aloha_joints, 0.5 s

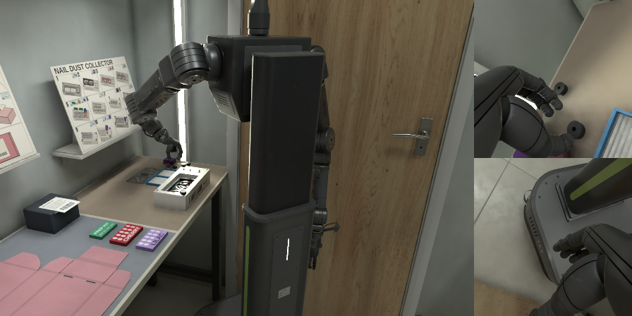R joints 2 22 -119 38 -30 -18 26, 0 -291 511, 28 -49 -82, -41 71 -57, 81, tips 13 -10 103, 18 89 104, 3 90 105, -11 90 102, -24 88 86. L joints 55 22 -83 47 109 -45 -71, 568 103 809, 0 0 -100, -25 97 0, 28, tips 13 -19 104, 20 -59 105, 5 -60 105, -8 -34 55, -18 -33 50. Torso joints 829. Base. Camera -882 588 1400, 81 -46 -36, -48 -88 2
[0.964, 0.378, -1.440, 0.820, 1.895, -0.779, -1.247, 0.35, 0.013, -0.019, 0.104, 0.020, -0.059, 0.105, 0.005, -0.060, 0.105, -0.008, -0.034, 0.055, -0.018, -0.033, 0.050, 0.032, 0.386, -2.071, 0.666, -0.531, -0.310, 0.450, 1.00, 0.013, -0.010, 0.103, 0.018, 0.089, 0.104, 0.003, 0.090, 0.105, -0.011, 0.090, 0.102, -0.024, 0.088, 0.086, 0.829, 0.000, 0.000, 0.000]

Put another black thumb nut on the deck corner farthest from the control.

[0.940, 0.346, -1.419, 0.750, 1.910, -0.783, -1.308, 0.35, 0.013, -0.019, 0.104, 0.020, -0.059, 0.105, 0.005, -0.060, 0.105, -0.008, -0.034, 0.055, -0.017, -0.033, 0.049, 0.032, 0.386, -2.071, 0.667, -0.531, -0.310, 0.450, 1.00, 0.013, -0.010, 0.103, 0.018, 0.089, 0.104, 0.003, 0.090, 0.105, -0.011, 0.090, 0.102, -0.024, 0.088, 0.086, 0.829, 0.000, 0.000, 0.000]
